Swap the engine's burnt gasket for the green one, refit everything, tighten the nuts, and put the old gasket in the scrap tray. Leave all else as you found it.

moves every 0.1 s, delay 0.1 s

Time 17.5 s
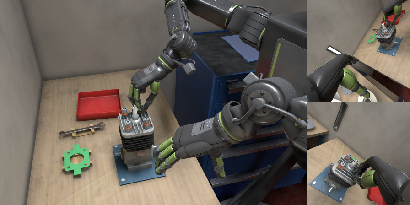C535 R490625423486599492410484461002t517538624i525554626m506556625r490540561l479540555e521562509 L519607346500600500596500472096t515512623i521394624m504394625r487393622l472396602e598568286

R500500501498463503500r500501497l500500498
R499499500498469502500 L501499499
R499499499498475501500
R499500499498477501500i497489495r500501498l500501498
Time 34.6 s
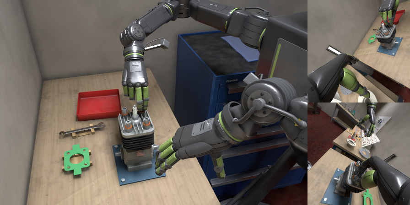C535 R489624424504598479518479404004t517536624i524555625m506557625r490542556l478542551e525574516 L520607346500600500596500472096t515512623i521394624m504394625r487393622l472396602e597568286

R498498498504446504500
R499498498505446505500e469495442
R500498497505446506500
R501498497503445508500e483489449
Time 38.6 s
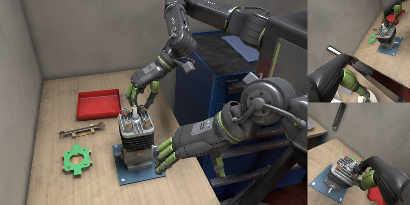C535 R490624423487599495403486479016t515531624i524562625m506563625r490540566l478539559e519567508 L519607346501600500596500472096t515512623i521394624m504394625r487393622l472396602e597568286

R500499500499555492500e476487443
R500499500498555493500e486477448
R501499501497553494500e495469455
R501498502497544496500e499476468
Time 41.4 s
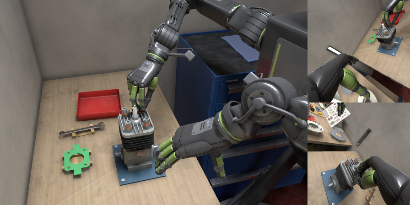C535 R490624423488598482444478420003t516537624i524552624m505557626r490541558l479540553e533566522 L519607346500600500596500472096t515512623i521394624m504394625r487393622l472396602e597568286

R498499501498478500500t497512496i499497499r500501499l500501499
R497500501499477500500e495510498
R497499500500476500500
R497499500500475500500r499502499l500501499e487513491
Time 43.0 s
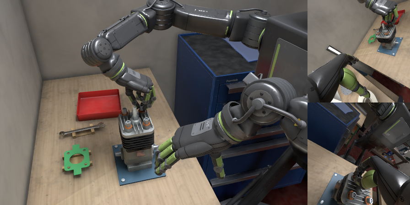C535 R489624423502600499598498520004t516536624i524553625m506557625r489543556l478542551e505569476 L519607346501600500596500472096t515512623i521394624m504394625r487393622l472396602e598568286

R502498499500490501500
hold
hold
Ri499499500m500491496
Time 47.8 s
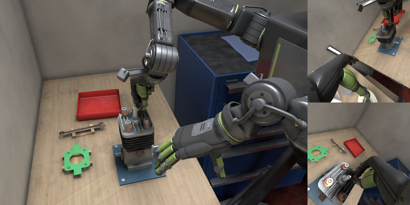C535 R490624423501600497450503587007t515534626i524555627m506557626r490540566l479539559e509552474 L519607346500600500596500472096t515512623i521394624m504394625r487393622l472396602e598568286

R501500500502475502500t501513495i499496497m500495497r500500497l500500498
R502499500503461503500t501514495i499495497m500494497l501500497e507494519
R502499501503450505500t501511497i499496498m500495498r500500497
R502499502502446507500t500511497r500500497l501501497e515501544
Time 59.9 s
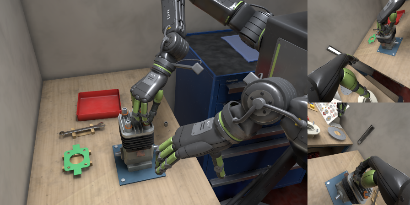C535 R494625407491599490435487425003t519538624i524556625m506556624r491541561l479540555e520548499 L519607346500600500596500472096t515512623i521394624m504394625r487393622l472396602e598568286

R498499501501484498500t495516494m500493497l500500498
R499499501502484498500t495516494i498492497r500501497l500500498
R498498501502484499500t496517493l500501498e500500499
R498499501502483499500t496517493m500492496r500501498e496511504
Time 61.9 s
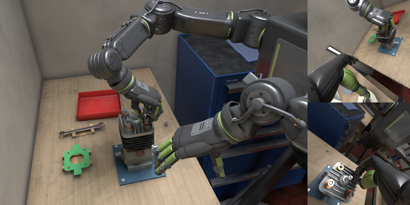C535 R494625407499600497594502535004t515537624i523554625m506557624r490543556l478542551e504568464 L519607346501600500596499472096t515512623i521394624m504394625r487393622l472396602e598568286

R502498498503467497500i499495498e504485471
R502498499502482498500
hold
R503498500501499500500
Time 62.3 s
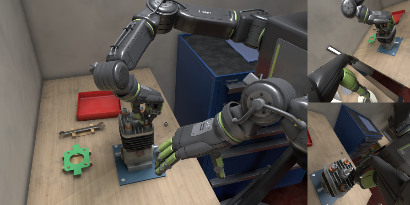C535 R493625407503600500572498569004t515537624i524554625m506558625r490543556l478542551e505563453 L519607346501600500596500472096t515512623i521394624m504394625r487393622l472396602e598568286

hold
Rt497514495m500492497
Rt499505498i500498499m500497499
R503498500500501501500t500499500i500501500m500501500
R503498500500502501500t500497500i500503500m500503500
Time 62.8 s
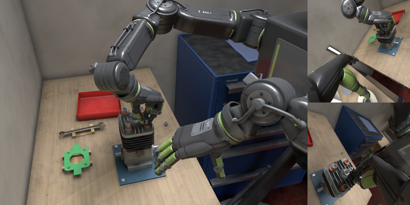C535 R494625407503600501572498570005t515536624i524554624m506558625r490543556l478542551e505563453 L519607346501600500596500472096t515512623i521394624m504394625r487393622l472396602e598568286

R502498500500503500500t499496500i500505500m500505500
R501499500499512501500
R501499501499523502500m500501500e500498511
R501499502498537503500
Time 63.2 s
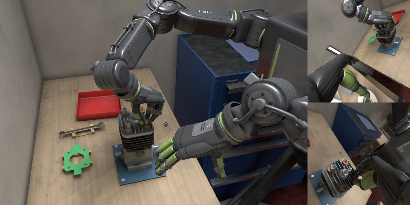C535 R494624406501600500578499563013t515532624i524559625m506562625r490543556l478542551e505563455 L520607345500600500596500472096t515512623i521394624m504394625r487393622l472396602e598568286

R501499502498548505500
R502500502499553504500e502499539
R502499502500555503500
R501498501500555501500i500502500r500499502l501498502e508495542
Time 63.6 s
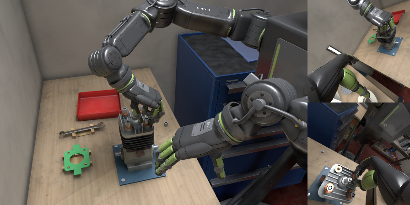C535 R494625406495600499600505501014t514531624i524560625m506562625r490543556l478542551e505562468 L519607346500600500596500472096t515512623i521394624m504394625r487393622l472396602e598568286

R501498500499554500500t501500500m500501500r500498506l500499503
R501499500498554499500i500503501r500499504l501498506e514493542
R500500501497554498500r500499503l500499505e516499543
R500499502496551498500r500500502l500499502
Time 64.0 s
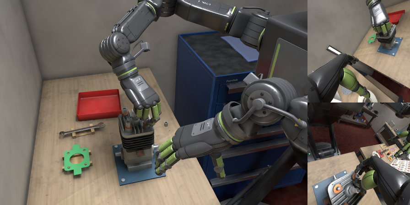C535 R494624407496600502575504434015t515531624i524561625m506562625r490541560l478540553e510560487 L519607346500600500596500472096t515512623i521394624m504394625r487393622l472396602e598568286

R501499502495548499500l500500502
R501499501495540499500r500500502e517483521
R502498500496528500500r500500502
R502498499497521500500r500500502l500500502
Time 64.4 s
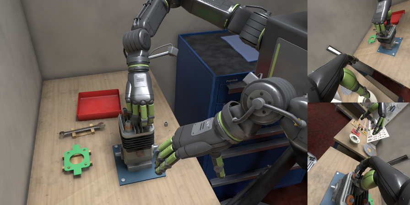C535 R493624407500600496503496400016t515531624i524563626m506563625r490541563l478539558e517556501 L519607346501600500596500472096t515512623i521394624m504394625r487393622l472396602e598568286

R501499499498518500500r500500502
R501500500498518501500
R501499501498518501500r500499501e508473491
R502498501498518500500e505482493
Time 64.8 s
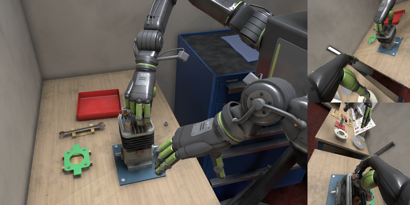C535 R493624407497600492474492404016t515531624i524563626m506563625r490541565l478539560e521548501 L519607346501600500596500472096t515512623i521394624m504394625r487393622l472396602e598568286

R503499501498518500500r500500501e501498501
R502500500498518501500
R501500500498518502500e495523510
R500499500498518502500e493527509
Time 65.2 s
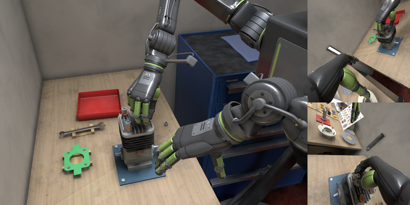C535 R494624407495599490450489414016t515531624i524563626m506563625r490540566l478539560e522545501 L520607346500600500596500472096t515512623i521394624m504394625r487393622l472396602e598567286

R500499501498518502500
R501498501498521502500e491518498
R503499500498531503500
R503499499497541504500
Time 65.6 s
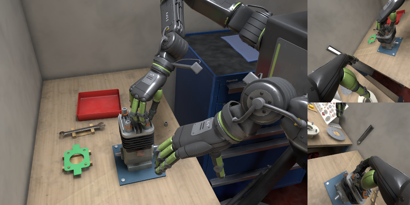C535 R494624408490599490428486432016t515531624i524563626m506563625r490540566l478539560e519555503 L519607346500600500596500472096t515512623i521394624m504394625r487393622l472396602e598568286

R502499498498548505500
R501500498499553504500e476491422
R501499497501555503500e484490417
R502499497502555502500e495488421
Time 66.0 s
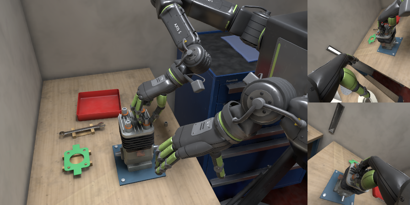C535 R494625407480598497402480495016t515531624i524563626m506563625r490541566l478539560e509555479 L519607346501600500596500472096t515512623i521394624m504394625r487393622l472396602e598567286

R501499499501555500500e505483431
R500499502500556499500m500501501e511482443
R499498502498555498500m500501501e509493459
R498498501496554498500
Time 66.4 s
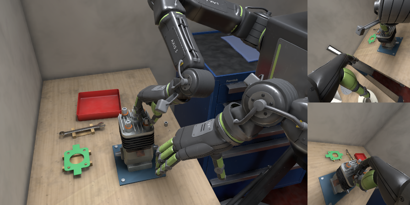C535 R495625406485598514431480569016t515531624i524563626m506562625r490541566l478539560e510549450 L520607345500600500596500472096t515512623i521394624m504394625r487393622l472396602e598567286

R499499501496545498500e499511486
R499500501497533498500e502501490
R500499501498519499500
hold
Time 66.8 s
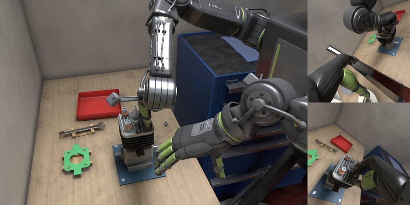C535 R494625406499599514490486598016t515531624i524563626m506563626r490541566l478539560e511551442 L519607345501600500596500472096t515512623i521394624m504394625r487393622l472396602e598568286

hold
hold
hold
hold
hold
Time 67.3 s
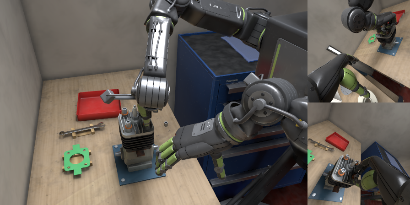C535 R494625406500599514496486599016t515531624i524563626m506563626r490541566l478539560e511551441 L520607345500600500596500472096t515512623i521394624m504394625r487393622l472396602e598568286

R500499502
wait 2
Rt500504500i499496500m500496500
R501499501500499501500t500505500i499494500m500494500
R501499501500498501500t500505500
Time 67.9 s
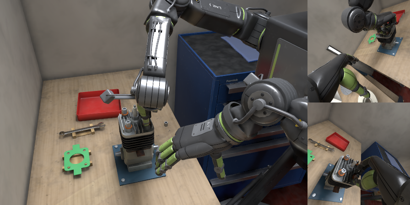C535 R494625406499599514495486599013t515533624i524561626m506561626r490541566l478539560e511551442 L520607345500600500596500472096t515512623i521394624m504394625r487393622l472396602e598568286

R501499501500496500500t499500500i500494500m500494500
R501500501501488500500t500499500i500494500m500499500
R501500501502476501500i500494500m500500499
R502500501503462501500t500505499i500498499m500497498e505486505
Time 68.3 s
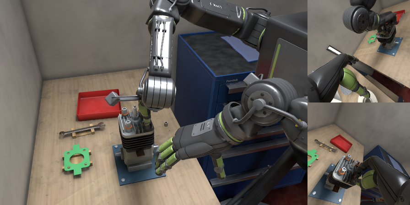C535 R494625406496599515481485597008t515533625i524555626m506558626r490541566l478539560e511550442 L519607345500600500596500472096t515512623i521394624m504394625r487393622l472396602e598568286

R503499501504451502500t501511497i499498498m500494497r500500498l501500498
R503499502503447502500t501516495i499496497m499492497r500500497
R503499503502446502500t501517494i498494497m499492497l501500497e503482533
R501499505500446501500t500515495r500500497e498494550
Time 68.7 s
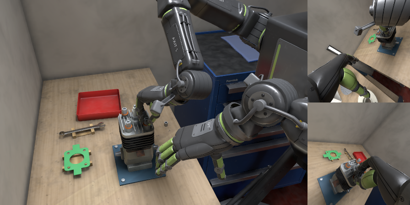C535 R494625406483598512421479558005t516535624i524554625m506557625r490541564l479539558e513543448 L520607345500600500596500472096t515512623i521394624m504394625r487393622l472396602e598568286

R501499505499446499500r500500497l501500497e493512572
R500499505499446498500t498514495e500517583
R499499505500446497500r499500497l500500498e513514583
R498499504502449496500i499494498l500500498e520512573
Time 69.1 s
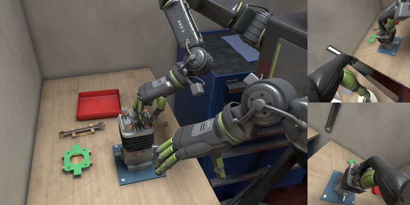C535 R494625407481598495404481481004t517536624i523554625m506556625r491540561l480539555e512544475 L519607346500600500596500472096t515512623i521394624m504394625r487393622l472396602e598568286

R498499504503452495500r500500497l500500498e523506555
R498499503502462496500e518497531
R497499502501474498500t497513495r500501498l500501498
R497499502501482498500
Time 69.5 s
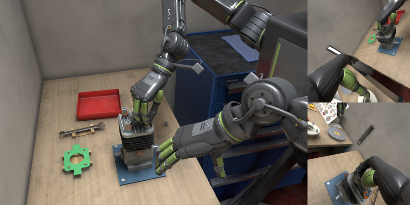C535 R494624407491599490435487426004t517536624i524554625m506557626r491540558l479540553e520546498 L519607346500600500596500472096t515512623i521394624m504394625r487393622l472396602e598568286

R497499502502484498500e504491499
R498499502502484499500t496513496m500492496r500501499l500501499
R497499502501484499500e500502501
R497499501502484499500e496511504
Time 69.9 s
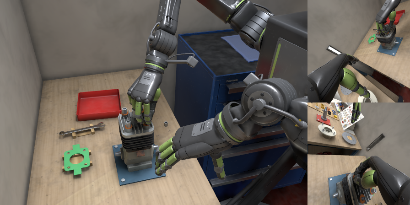C535 R494624407495599491456490411004t517536624i524553625m506557625r490541557l478541551e522542499 L519607345500600500596500472096t515512623i521394624m504394625r487393622l472396602e598568286

R497499501502482499500t496513495i499495498r499501499
R497499501503480499500e490533509
R497499501503480499500
R497499501502480499500e490532502
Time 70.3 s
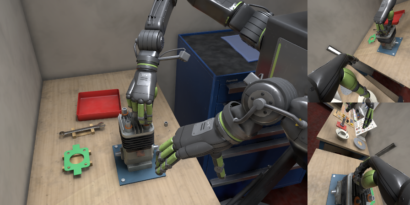C535 R494624407497600494484494402003t516536624i524553625m506556625r490542556l478541551e520551502 L520607346500600500596500472096t515512623i521394624m504394625r487393622l472396602e598568286

R497498500503477499500e488531497
R497498500504465500500i499497499r500501500e483533486
R497499500505454501500
R498499500504448501500
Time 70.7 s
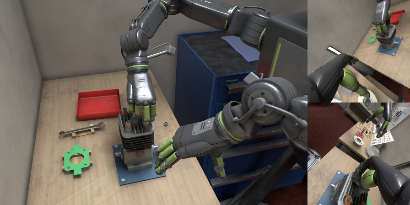C535 R494624407498600499529500404004t517536624i524553625m506556625r490543556l478541551e515564500 L520607346500600500596500472096t515512623i521394624m504394625r487393622l472396602e598568286

R499498500503446501500
R499498500502446501500e483505454
R499499500501446500500
R499498499500445499500t495513495e490497451
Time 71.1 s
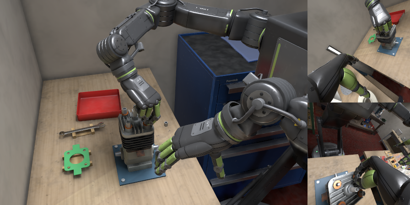C535 R494624407495600500590505456004t516536624i524553625m506557625r490543556l478541551e507569483 L519607346501600500596500472096t515512623i521394624m504394625r487393622l472396602e597568286

R499498499500445498500
R499498499501445496500e496497452
R500499499502447495500e500490456
R501498498503457496500e502489464
